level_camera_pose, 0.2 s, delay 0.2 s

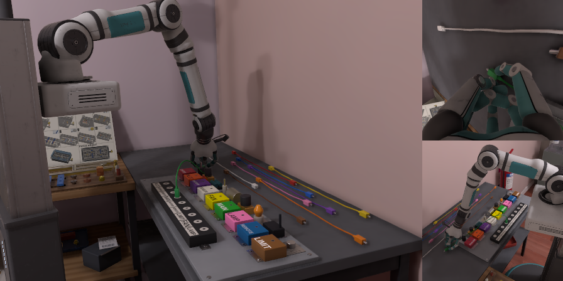R -50 415 1599, -6 80 59, -52 48 -70, 20, tips 0 11 131, 20 -6 147, -13 -18 87, -12 17 146, 13 8 113. Base. Camera 445, -1 19 98, 100 4 0
R488604650494580559448548430020t500500500i500500500m500500500r500500500l500500500 B500500500

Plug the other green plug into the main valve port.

R487607651495580560447549431024t500507493m500502506l506498490
